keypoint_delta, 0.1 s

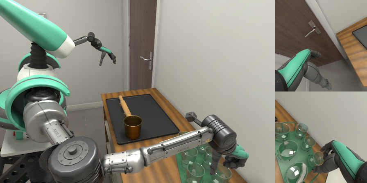R 285 454 388, 0 100 -1, 87 0 50, 47, tips 14 8 127, 16 87 128, 5 51 104, -10 38 89, -20 36 72. L -219 364 1233, 0 100 0, -85 0 -53, 96, tips 15 12 123, 21 -104 125, 4 -107 126, -13 -107 122, -28 -103 103. Base. Camera 1387, 1 44 90, 100 -2 0

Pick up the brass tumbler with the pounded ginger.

R500500500457500475543500525t501480496i504517497m500549521r496562534l491559534 L500500500t500499500i500498500m500500500r500501500l500498499 B500500500
